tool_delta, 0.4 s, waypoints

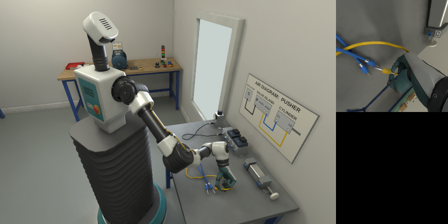R 266 848 532, -40 59 -70, 81 59 3, 0, tips 17 34 107, 19 54 108, 6 45 63, -10 43 56, -22 42 51. Base. Camera 892, 0 55 83, 100 1 0

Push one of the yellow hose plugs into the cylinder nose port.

R499509493497517528501t502509496i502492496r500499500l501500500 B500500500
